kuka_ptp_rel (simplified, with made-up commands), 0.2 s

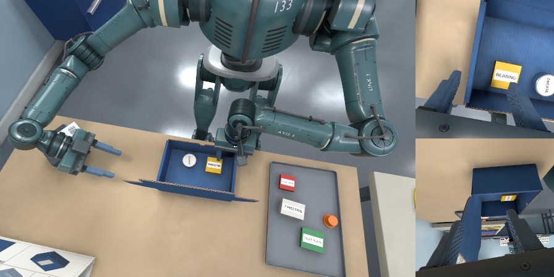R joints 34 55 -23 78 109 -93 88, 465 -322 172, -1 77 -64, -99 -12 -13, 60. L joints 70 20 -88 115 59 -94 93, 370 15 118, 21 0 -98, -1 -100 0, 64. Torso joints 418. Base. Camera 599 -21 757, -41 -7 -91, -18 98 1

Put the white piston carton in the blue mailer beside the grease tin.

R: PTP_REL {A1 0.03, A2 0.03, A3 0.02, A4 0.06, A5 0.03, A6 -0.03, A7 0.08}
L: PTP_REL {A1 0.99, A2 9.56, A3 0.28, A4 4.32, A5 1.00, A6 3.04, A7 -5.64}
